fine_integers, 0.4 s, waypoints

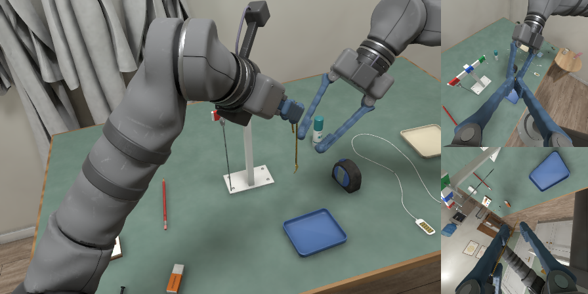R 531 -12 257, -18 71 -68, -61 -62 -49, 26. L 508 44 349, 34 -66 -67, -89 -46 0, 0. Camera 72 251 687, 75 -15 -64, -27 -96 -10
53110,-1166,25672,-22786,6950,5442,2567,50762,4366,34928,21727,-13131,9664,0

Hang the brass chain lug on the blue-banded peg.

53125,-1345,24354,-21389,13016,8603,2567,50754,4360,34931,21710,-13123,9693,18
